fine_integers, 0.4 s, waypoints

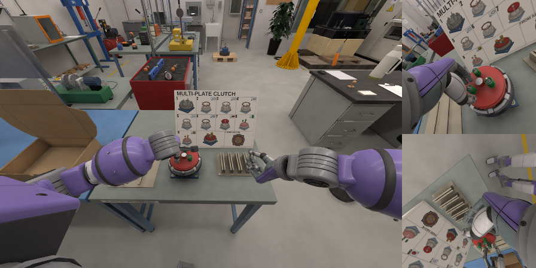R 410 -91 1021, 75 57 -33, -36 -6 -93, 14, tips 14 23 124, 24 50 125, 7 52 125, -10 43 56. L 392 199 968, 0 0 -100, -92 -39 0, 37, tips 14 -21 125, 24 -72 125, 7 -73 126, -10 -40 63. Base. Head 14 45. Camera 83 19 1437, 69 17 -70, 24 -97 0
41021,-9136,102061,-16526,10055,-5017,1351,1352,2274,12385,2423,5034,12535,690,5218,12531,-1025,4291,5579,39188,19870,96813,-26190,17283,-31,3666,1446,-2094,12473,2369,-7222,12534,671,-7297,12556,-993,-4038,6335,0,0,0,2401,7791

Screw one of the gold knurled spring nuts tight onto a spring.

41020,-9134,102060,-16526,10055,-5017,1359,1341,2286,12385,2417,4989,12650,681,5238,12524,-1023,4251,5577,39189,19870,97013,-26190,17284,-33,3684,1530,-2106,12477,2367,-7256,12533,668,-7321,12553,-994,-4067,6569,4,1,0,2401,7785
